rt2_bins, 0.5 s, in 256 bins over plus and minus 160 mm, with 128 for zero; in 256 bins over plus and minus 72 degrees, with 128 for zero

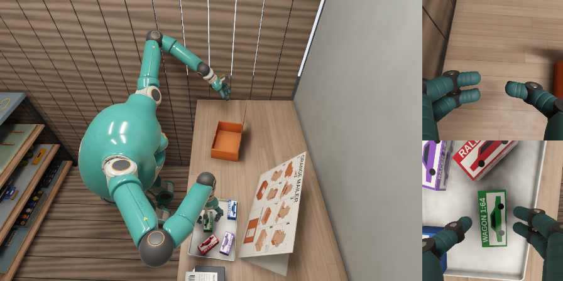R 384 -280 49, 2 -20 -98, -100 -2 -1, 53, tips 0 -36 146, 12 34 146, -12 35 146. L 479 459 133, 64 -1 -77, 1 -100 1, 28, tips 0 23 130, 12 -22 130, -12 -22 130. Base. Camera 421 -687 1030, -3 66 -75, 100 4 -1

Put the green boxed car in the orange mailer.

0 128 128 114 128 128 128 151 128 129 128 128 126 128 128 126 128 128 128 128 128 128 128 199 128 128 128 128 128 128 128 128 128 128 128 128
